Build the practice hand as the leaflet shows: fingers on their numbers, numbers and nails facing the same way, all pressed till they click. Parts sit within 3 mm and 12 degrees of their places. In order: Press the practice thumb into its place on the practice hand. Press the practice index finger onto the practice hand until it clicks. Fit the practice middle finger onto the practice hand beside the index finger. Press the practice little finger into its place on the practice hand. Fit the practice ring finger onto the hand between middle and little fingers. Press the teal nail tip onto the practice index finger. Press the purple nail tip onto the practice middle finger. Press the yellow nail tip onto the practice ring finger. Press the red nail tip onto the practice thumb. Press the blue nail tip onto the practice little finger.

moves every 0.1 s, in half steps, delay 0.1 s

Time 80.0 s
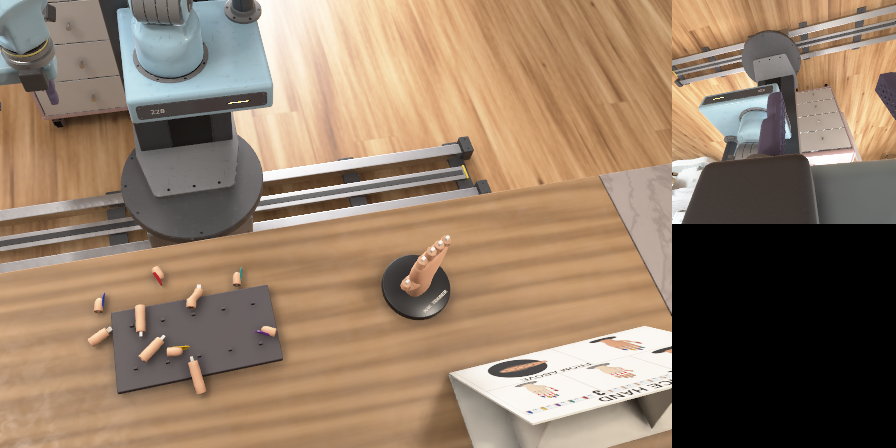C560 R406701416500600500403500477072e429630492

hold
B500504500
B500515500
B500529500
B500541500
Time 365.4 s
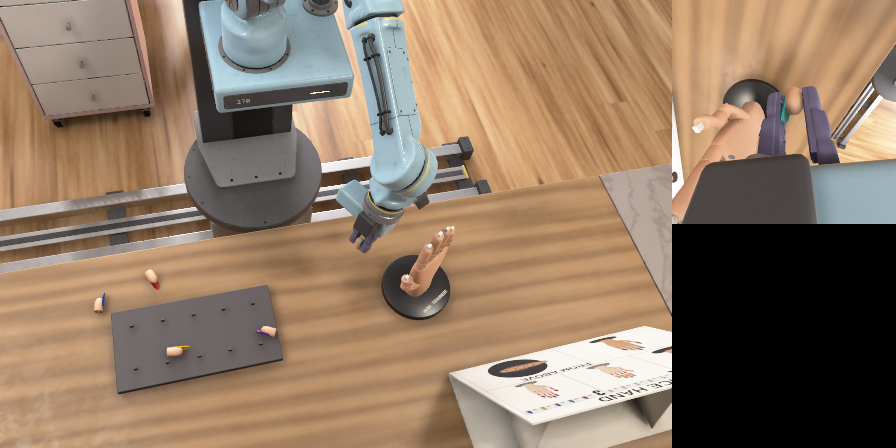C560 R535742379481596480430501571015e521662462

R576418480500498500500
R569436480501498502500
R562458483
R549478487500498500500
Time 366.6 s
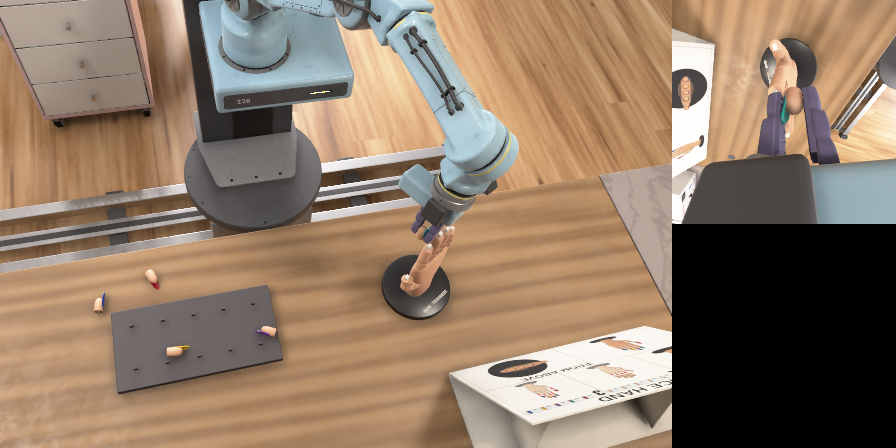C560 R555722374481596480428500569015e528672458

R416554523500504500500
R410572525
R411584524501502502500
R419590524501504502500
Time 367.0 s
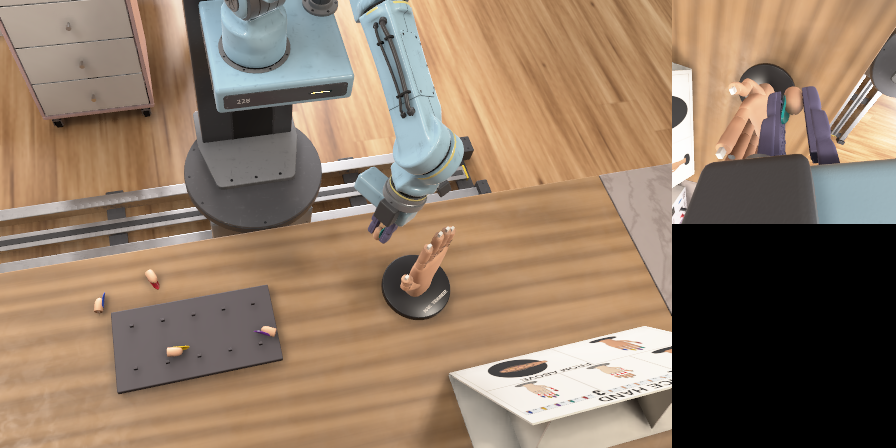C560 R537734379481596480429501570015e521661463

R426596521
R430602519501504502500
R438606517e485522469
R446606514e488530462
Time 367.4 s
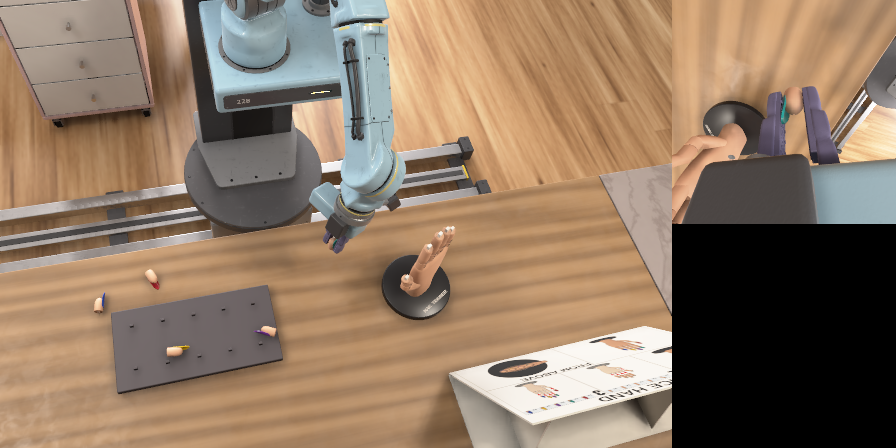C560 R521754383480596481431500572015e517661461

R461592511502502499500
R474576509
R486552505500502500500
R494530502
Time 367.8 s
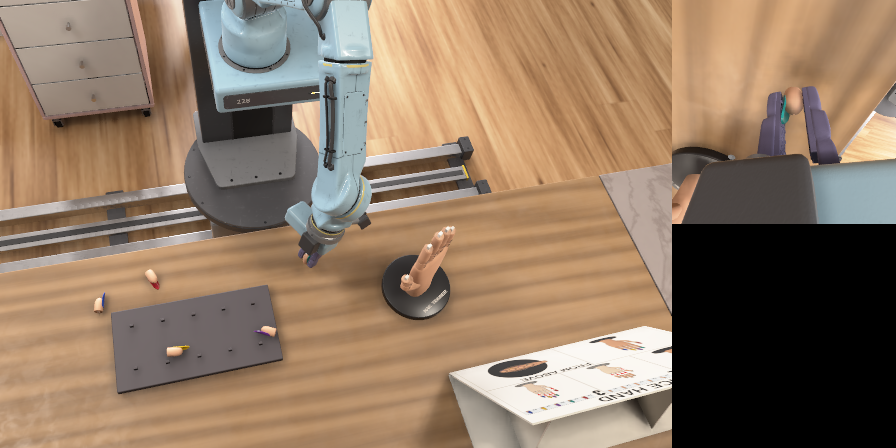C560 R511775386480596482432499573015e515668453

R498510501
hold
hold
hold
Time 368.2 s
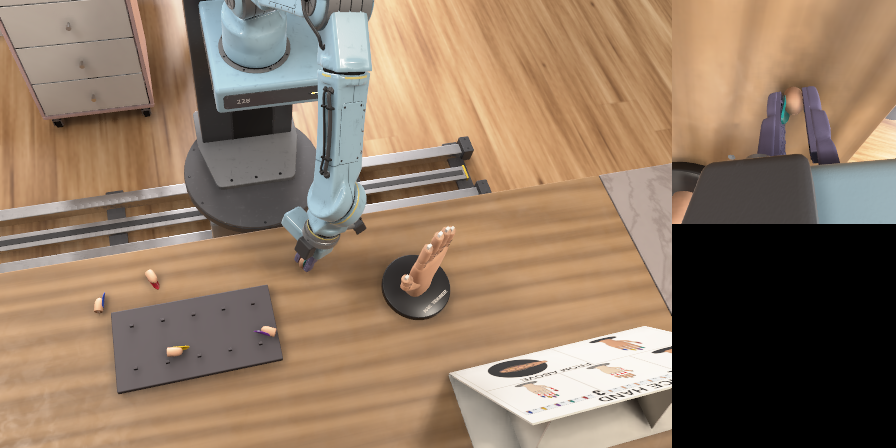C560 R510779386479596482432499573015e516670452

hold
R502502499501500502500
R502506499
R500510500503500500500
R500508500
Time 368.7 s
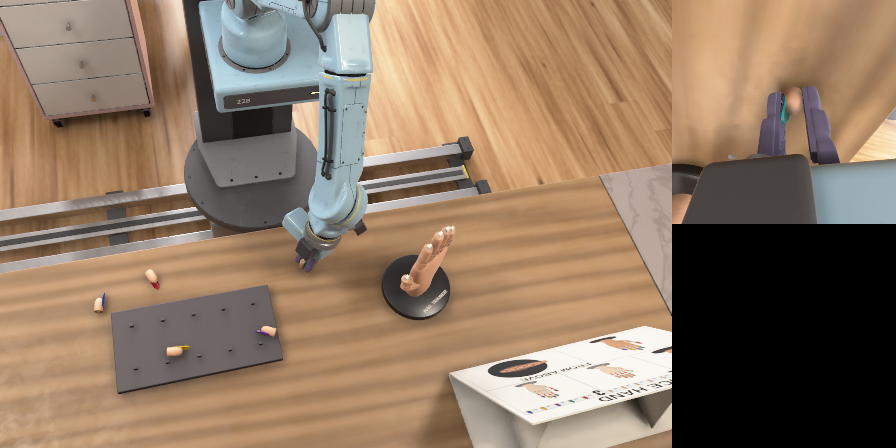C560 R511780386479596483432498573015e516671451

R500508500
R500510500
R500510500
R500500500
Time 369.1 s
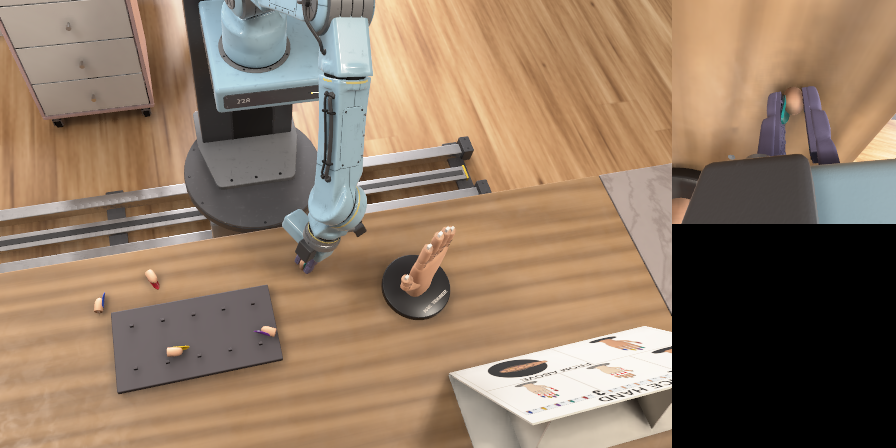C560 R511781386479596483432498573015e516672450

hold
hold
hold
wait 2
R500500500500500500510
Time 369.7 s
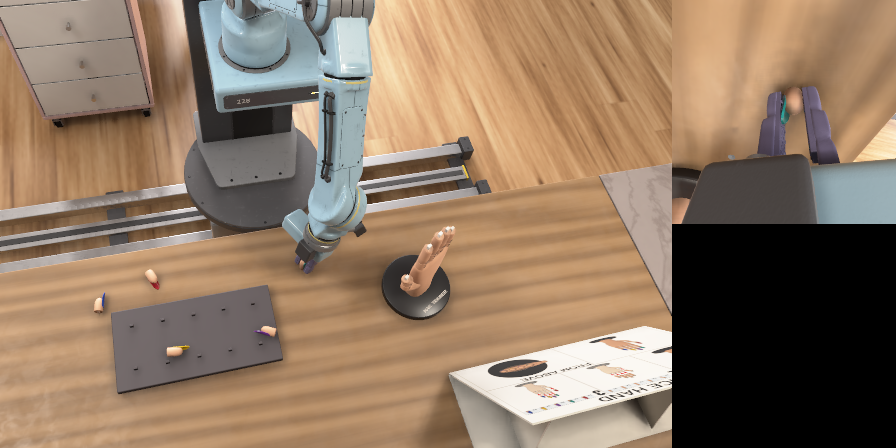C560 R511781386479596484432498573015e516672451

R500500500500500500509
hold
hold
hold
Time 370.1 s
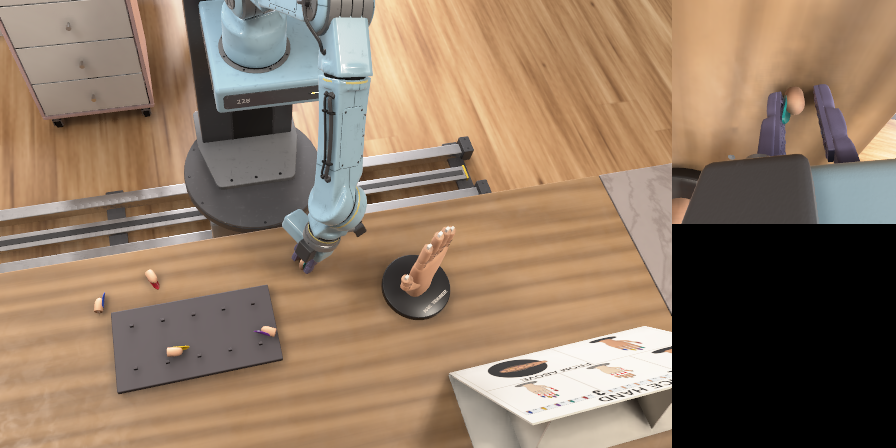C560 R511781386479596484432498573024e516672451

R504500495
R505496494
R505488496
R502474499
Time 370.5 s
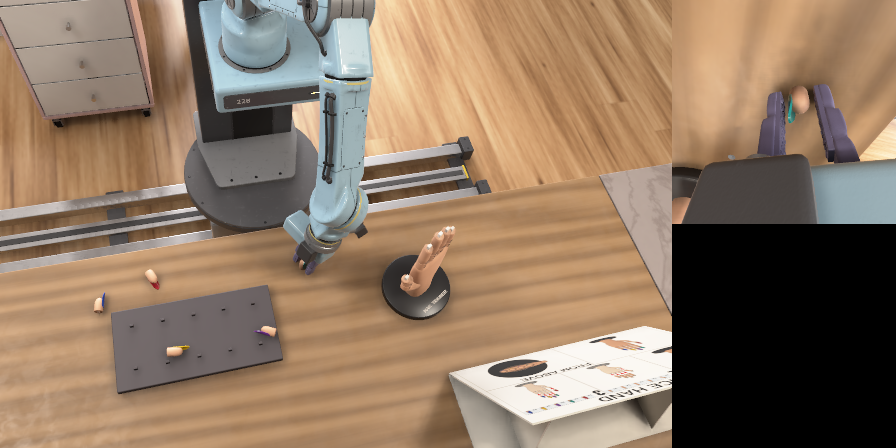C560 R511780385479596484432498573024e517672450

R500456500
R498448501499498498500
R498458501496498498500
R498476501
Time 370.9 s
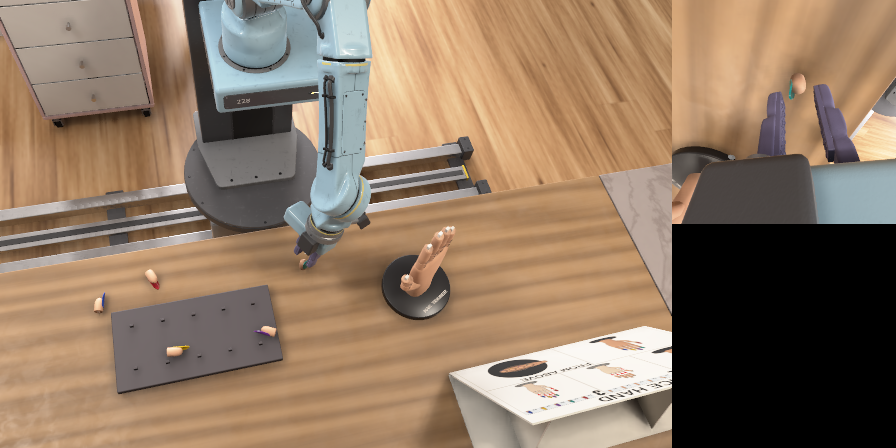C560 R511771385480596483432499573024e515667454

R498498501499498498500
R498508501
hold
hold
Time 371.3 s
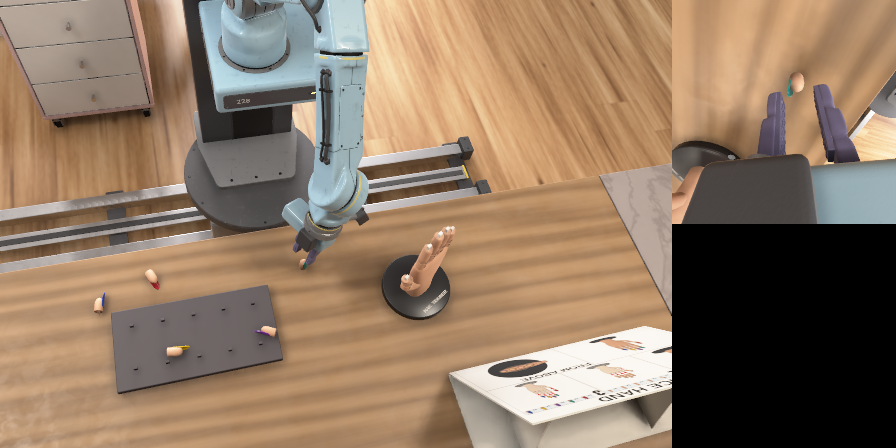C560 R511770386481596481431500572024e514665455

hold
R500506500
R502514499499502498500
R502526499
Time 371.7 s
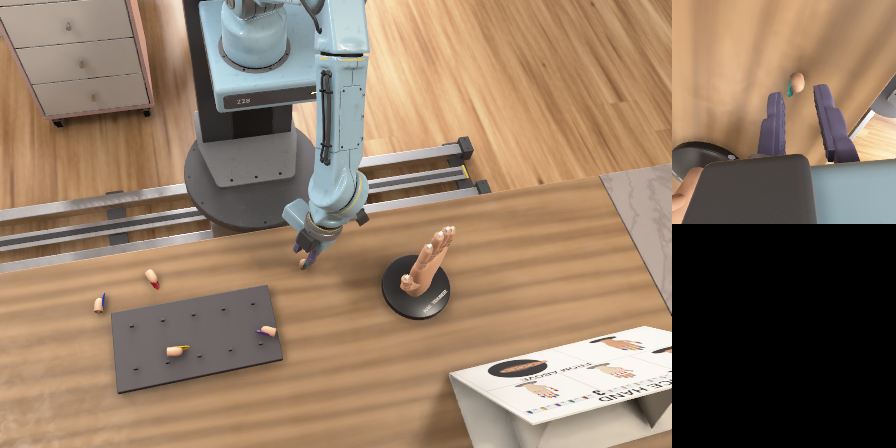C560 R511771386481596481431500572024e514665455

R500536500
R500538500
R498532501
R498520501
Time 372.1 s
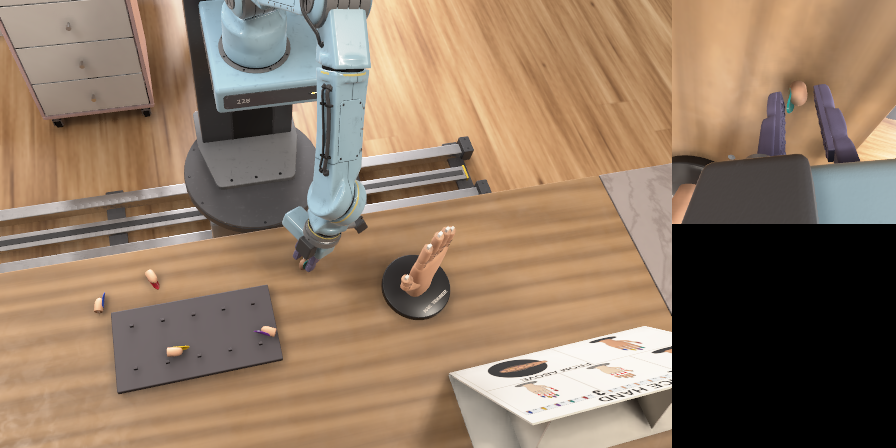C560 R511779386481596481432501573024e515669452

R498510501
hold
R500502500
hold
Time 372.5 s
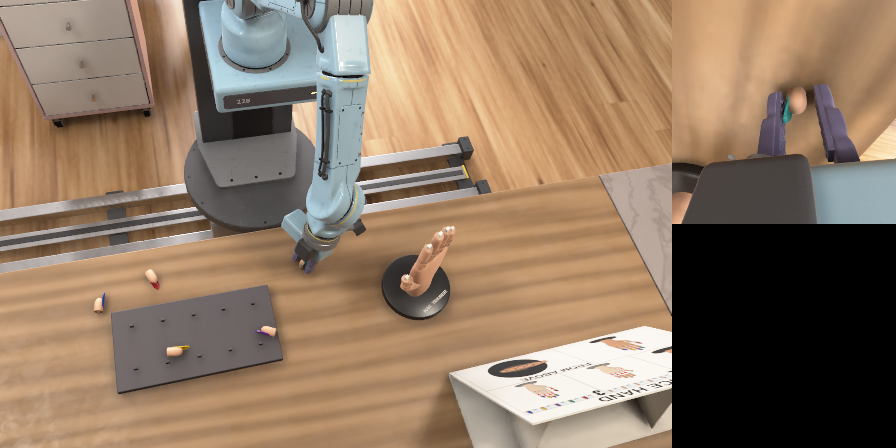C560 R511781386481596481431501573024e516671451

hold
R500500500500500500476
hold
hold
hold
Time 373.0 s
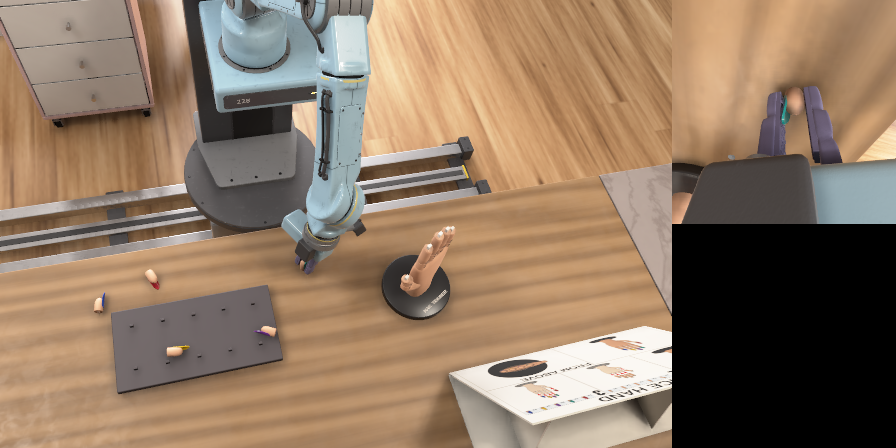C560 R511781386481596481432501573016e516671451

hold
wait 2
R500494500
R503486500
R512470496
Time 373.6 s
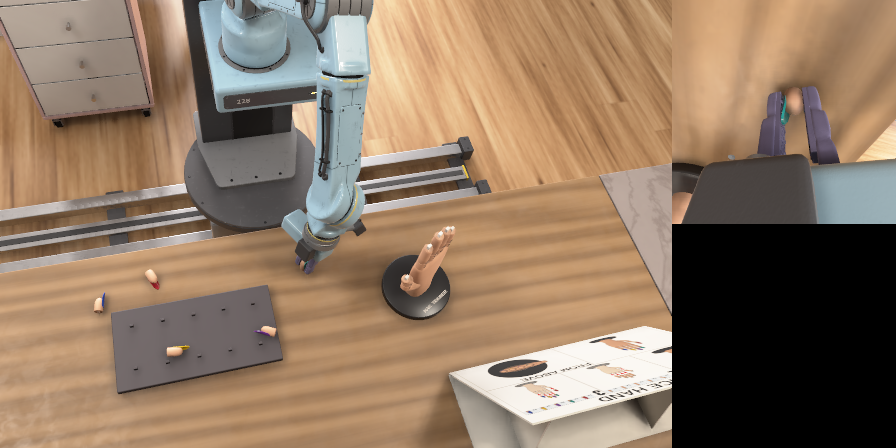C560 R511780386481596481432501573015e516671451

R524452492
R539432489
R551418488501498502500
R560408484
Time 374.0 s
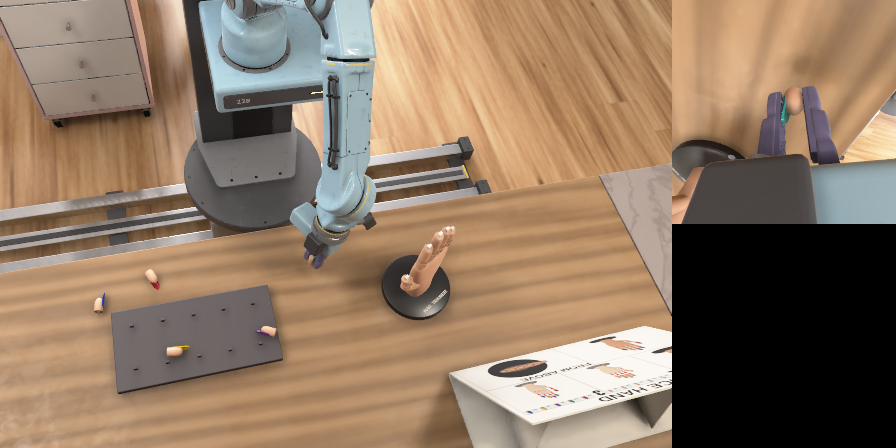C560 R516770384481596481431501573015e516667455

R564406483498498501500
R563406482498496501500
R568404481
R568408481500498500500
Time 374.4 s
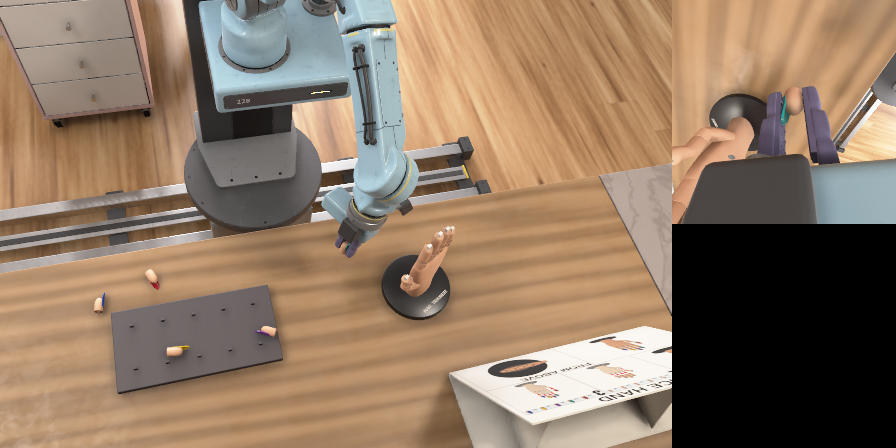C560 R530749381481596480430501571015e520662461

R570410481500498500500
R575416481500496500500
R574426479
R565446481
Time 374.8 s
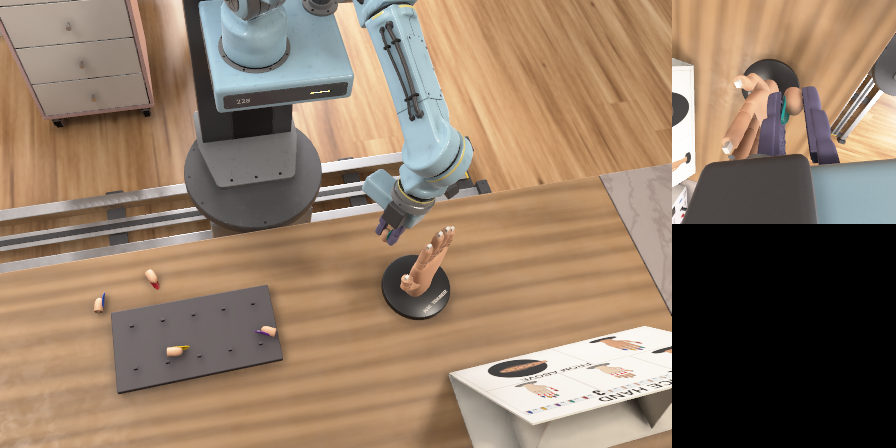C560 R545729377481596480428500570015e524665461

R557466484500498500500
R538488488
R520502493
R506504495
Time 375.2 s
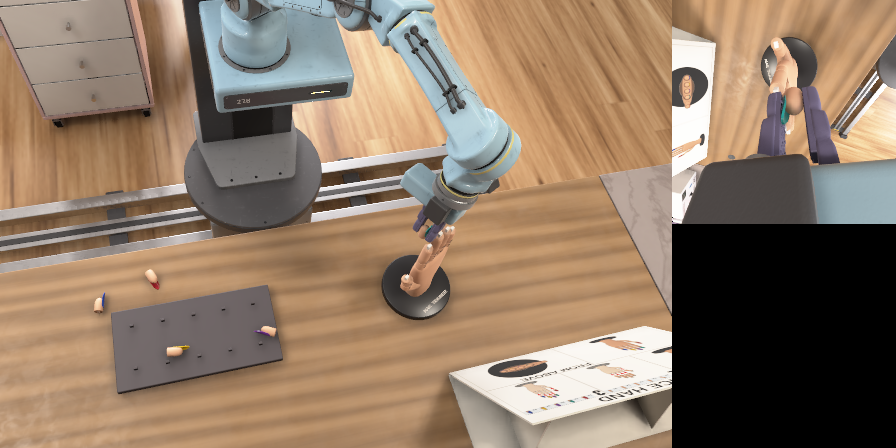C560 R557721374481596480427500569015e529674457

hold
hold
R500500500
R498500501
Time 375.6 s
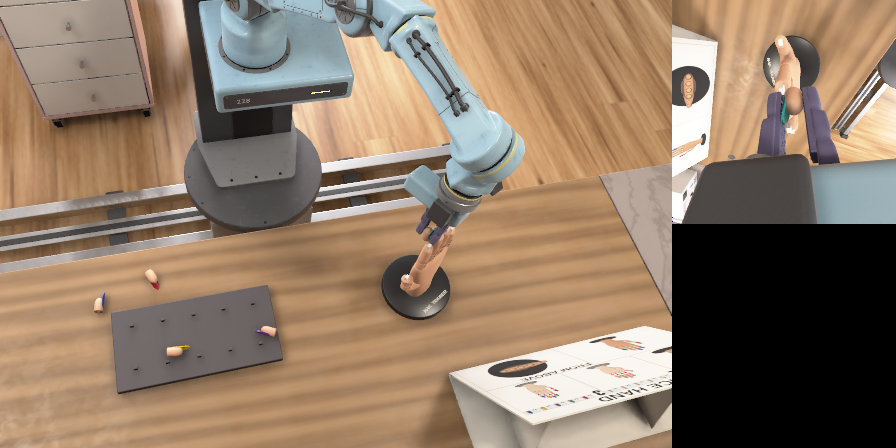C560 R558721373481596480427500569015e530676456

R486502505
R470506509
R446518514500502500500
R427536518
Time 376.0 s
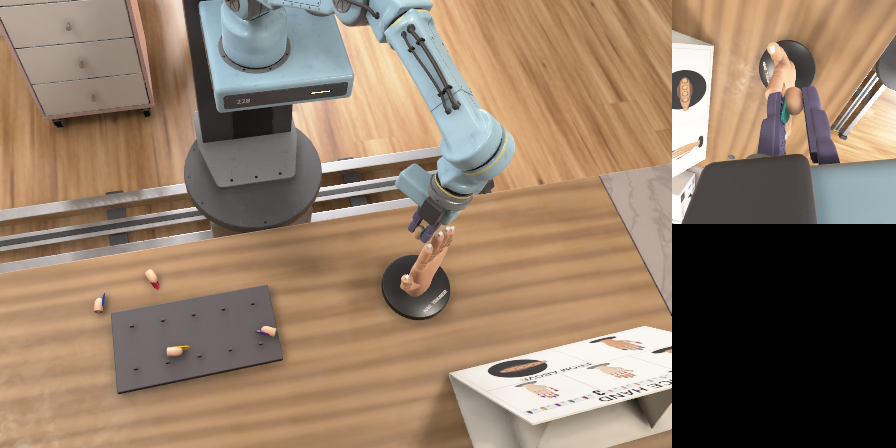C560 R554723374481596480427500569015e528672458

R416556523500502500500
R413570526501502502500
R411584524501504502500
R418590522
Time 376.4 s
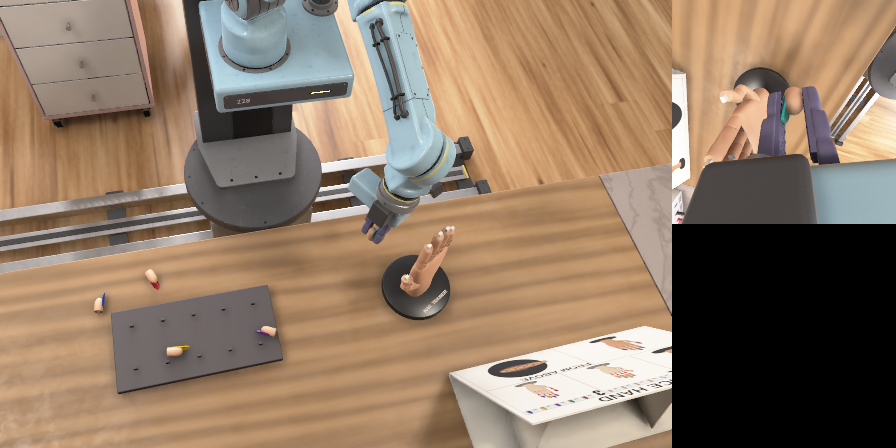C560 R535736379481596480429500570015e521661463

R426598521501502502500
R428602520501504502500
R440602516e485520469
R447606516
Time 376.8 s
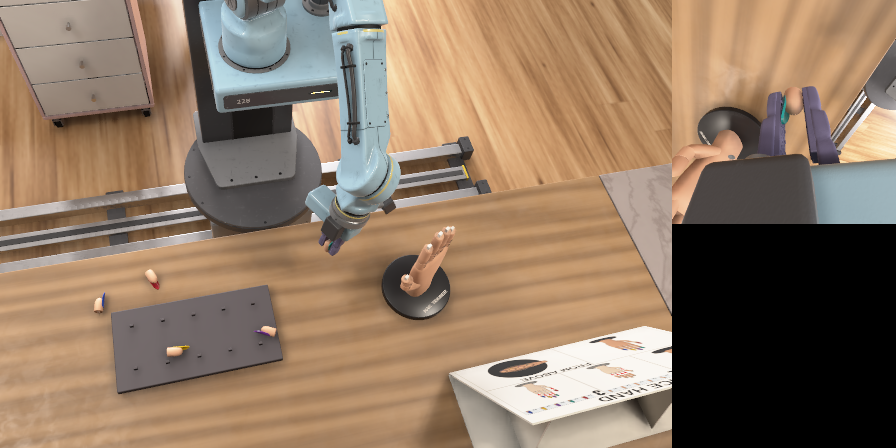C560 R519758384479596481431499572015e517661461

R461594511500502500500
R474578509
R484552504
R492530503
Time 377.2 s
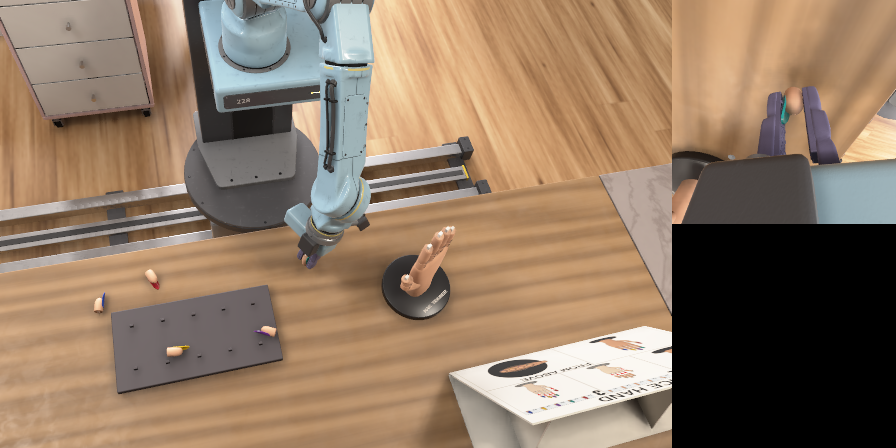C560 R511777386479596482432499573015e516668453

R500510500
hold
hold
hold
R500500500503500500500
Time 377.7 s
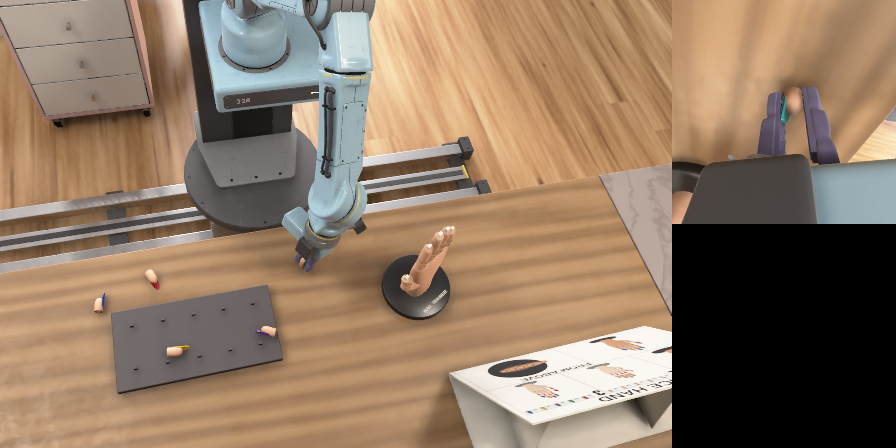C560 R511779386479596482432499573015e516670452

R500504500
R500508500503500500500
R500508500503500500500
R500508500
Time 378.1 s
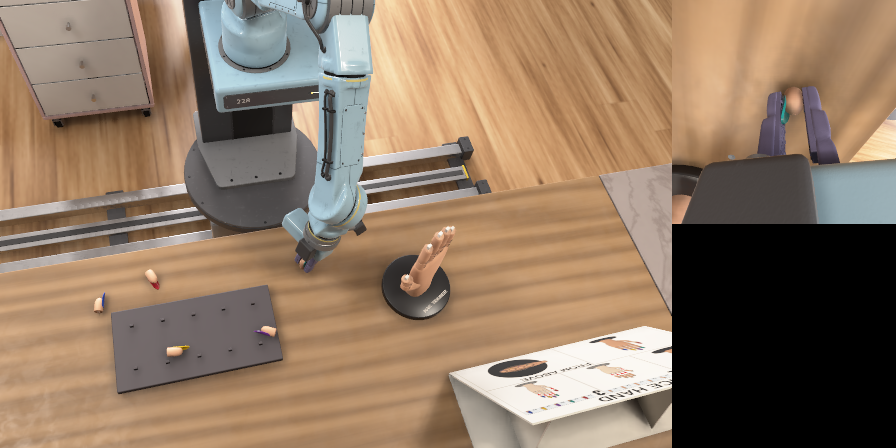C560 R511780386479596484432497573015e516671451

R500510500
R500510500
R500500500
hold
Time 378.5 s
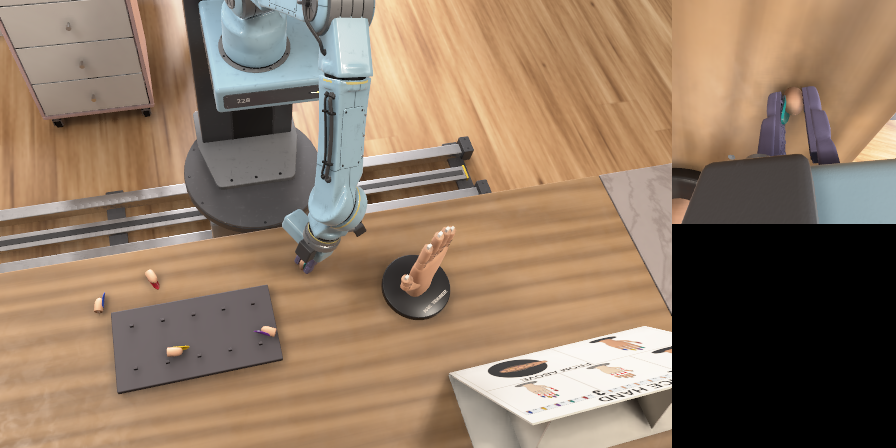C560 R511781386479596484432497573015e516672450

hold
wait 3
R500500500500500500510
R500500500500500500509
hold
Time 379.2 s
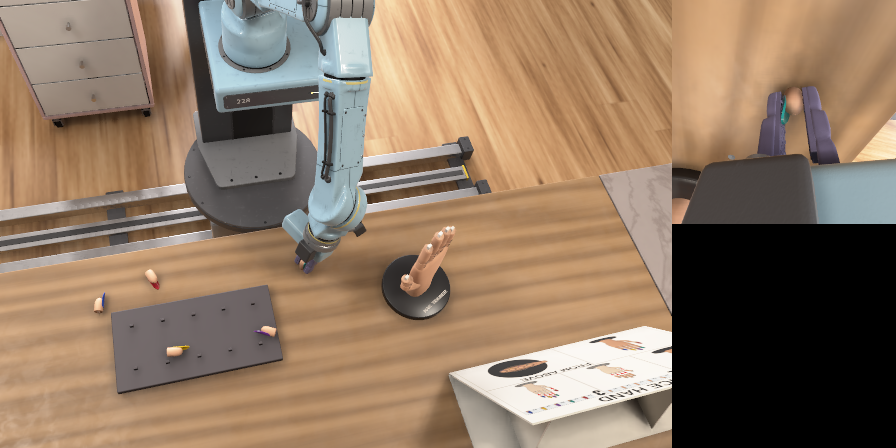C560 R511781386479596484432497573017e516672450

hold
R502500499
R504500495
R505496494
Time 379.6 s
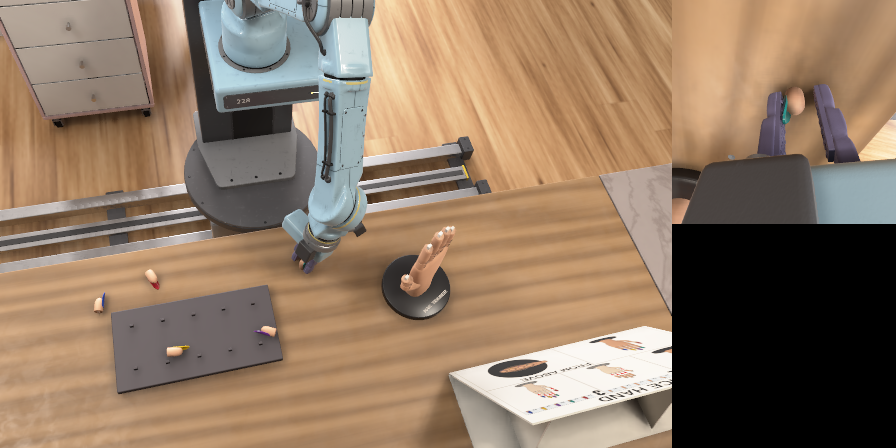C560 R511781386479596484432497573024e516672450

R503488498
R500476500
R500458500
R500450500499500498500
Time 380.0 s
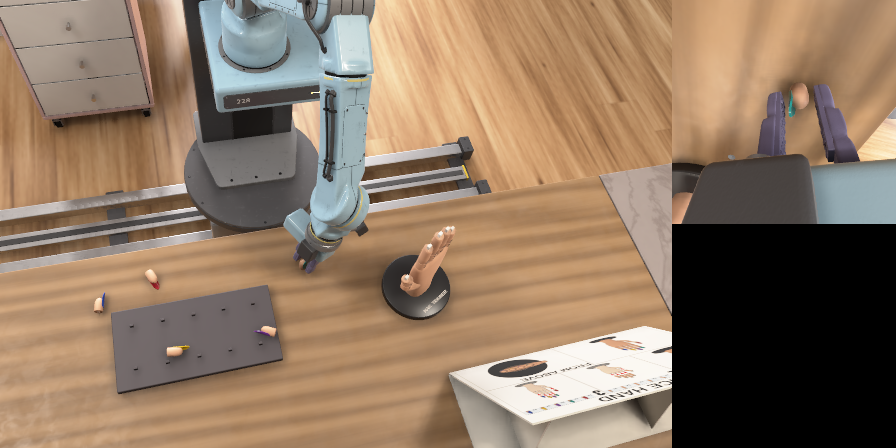C560 R511778385479596484432497573024e516671451

R498456501498500497500
R497474502496498498500
R498496501
R500508500499500498500
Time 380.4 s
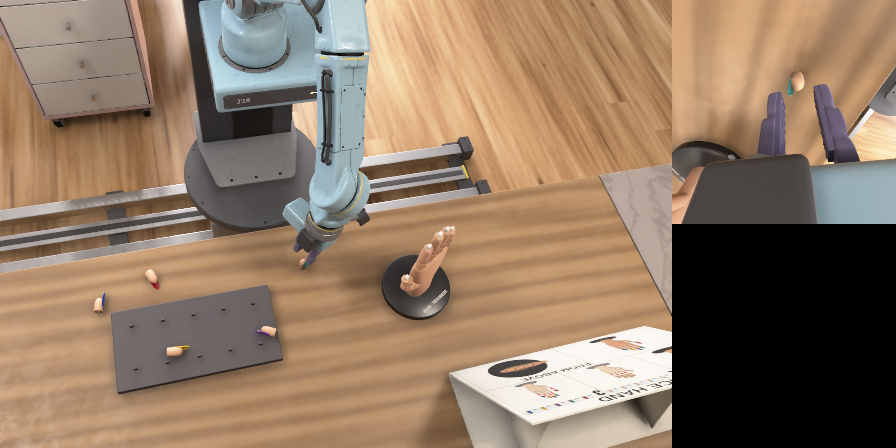C560 R511769386480596482431500573024e514665455

R499506498499500498500
R498502501
hold
hold
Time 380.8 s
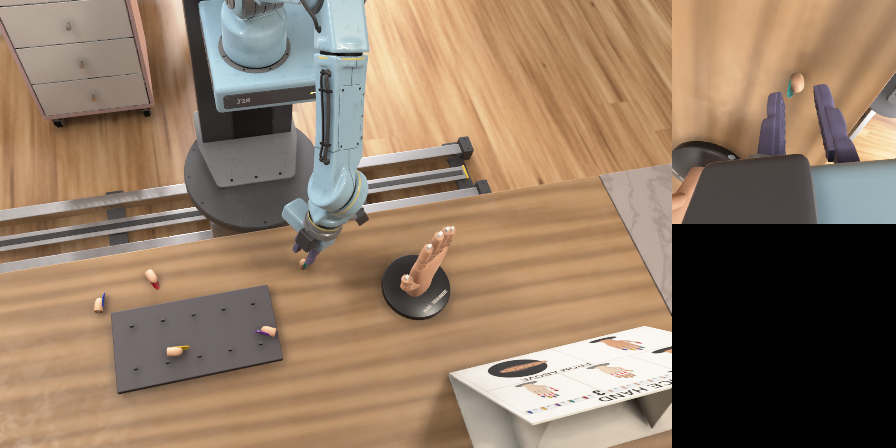C560 R511770386481596481431501572024e514665455

R502506499
R502514499500502500500
R502526499
R502534499
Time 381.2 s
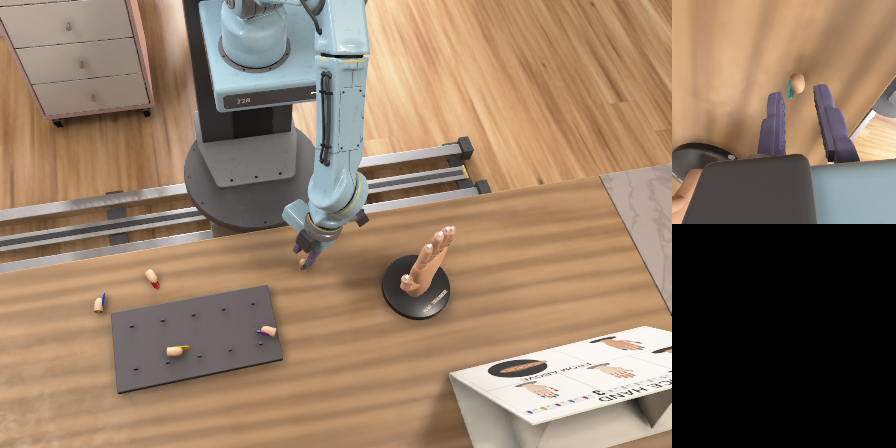C560 R511772386481596481431501573024e514666454

R500536500
R498532501
R500520503
R500512503
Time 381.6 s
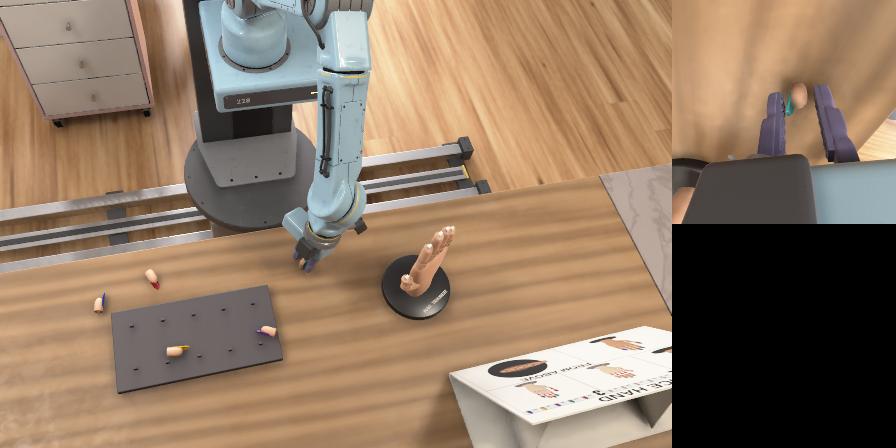C560 R511779386481596481432501573024e516670451

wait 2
R500500500
hold
R500500500500500500476
hold
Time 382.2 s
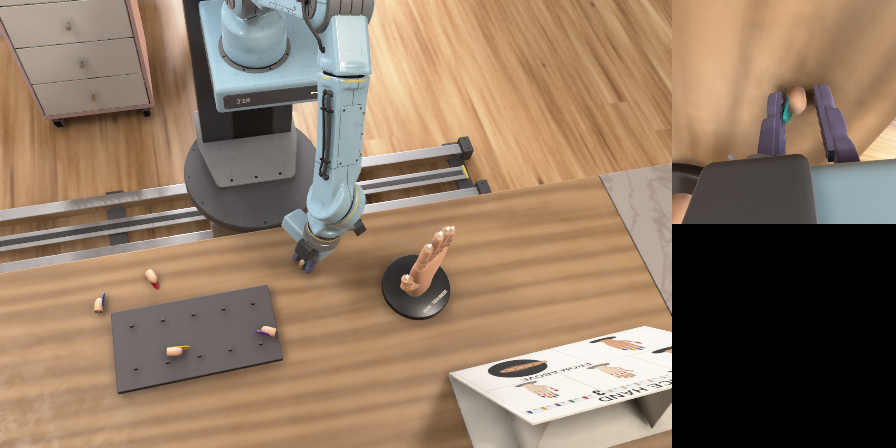C560 R511781386481596481432501573024e516671451

hold
hold
hold
R502496499
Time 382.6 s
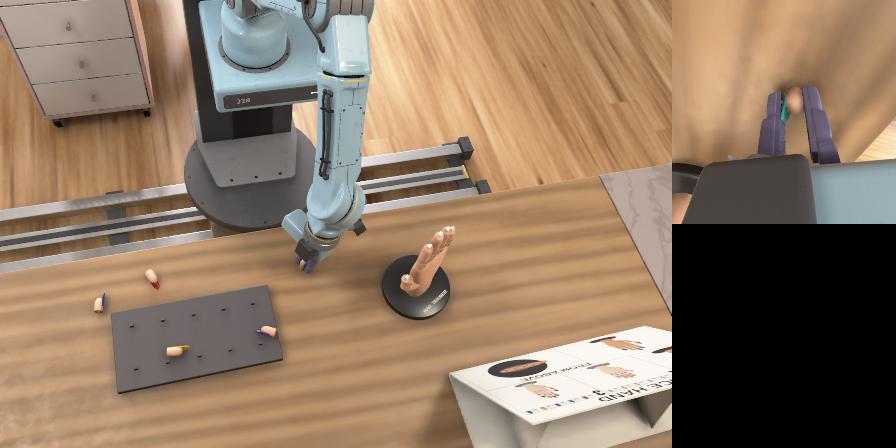C560 R511781386481596481432501573015e516671451

R503486498
R512468496
R523452494
R539432492500498500500
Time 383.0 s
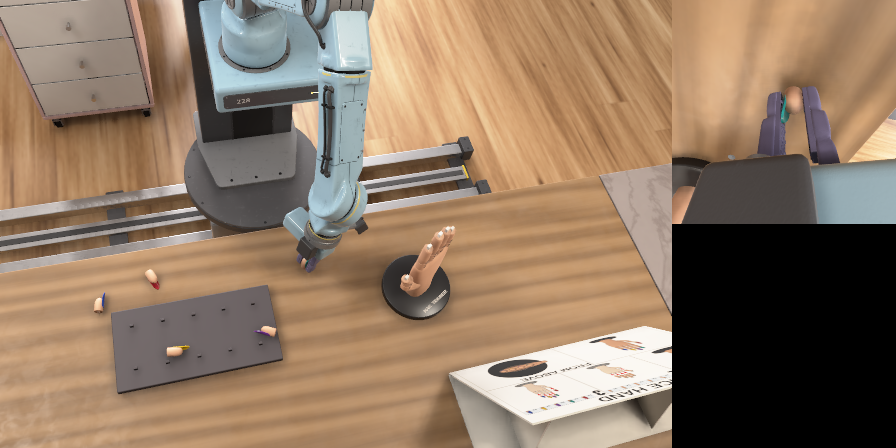C560 R512777385481596481432501573015e516669452

R552416487
R560408484500498500500
R563408482
R566404482498498501500
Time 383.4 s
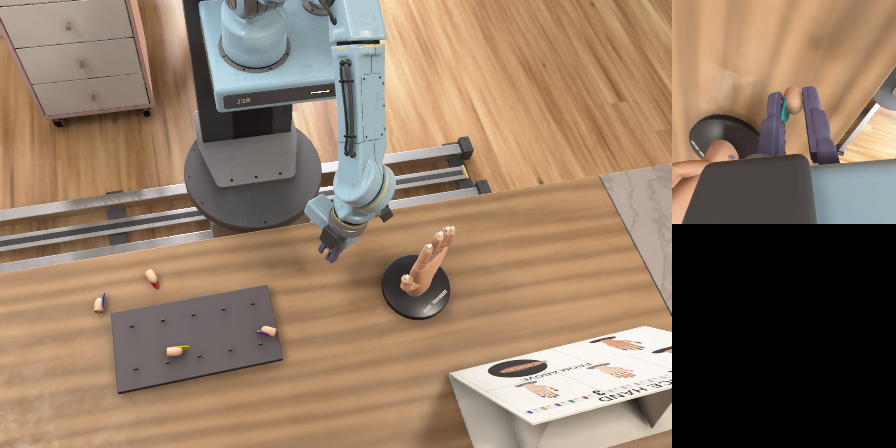C560 R523760383481596481431501572015e518664458

R564408483498496501500
R569410483
R572408480500498500500
R575414481
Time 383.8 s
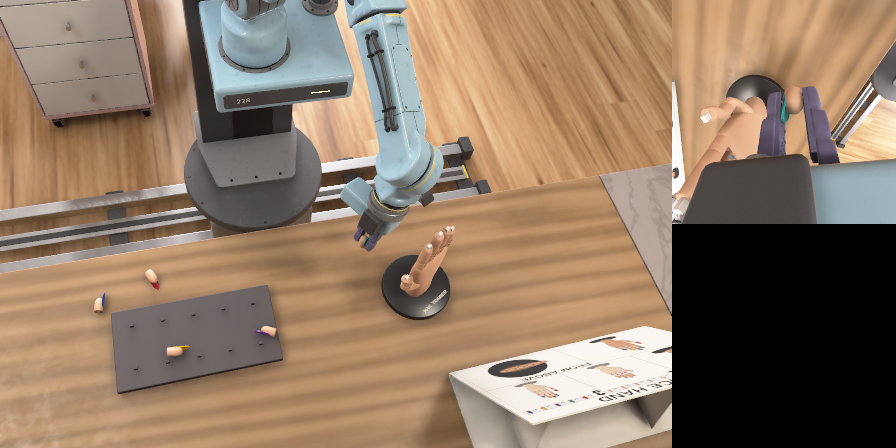C560 R537739379481596480429501571015e522662462

R574424479500498500500
R568446481
R556468485500498500500
R538488488
